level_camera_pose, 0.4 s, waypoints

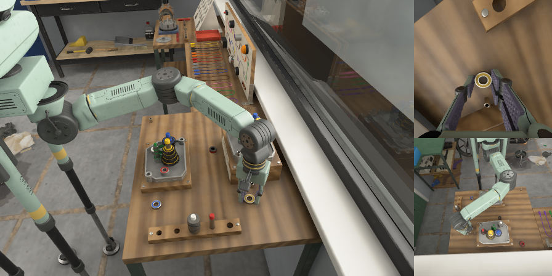R 110 688 529, 0 100 0, -91 0 41, 33. Base. Camera 708, -2 65 76, 100 3 0
R528672382500600500409500541033 B500500500

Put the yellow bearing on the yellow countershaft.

R527670382500600500409500541023
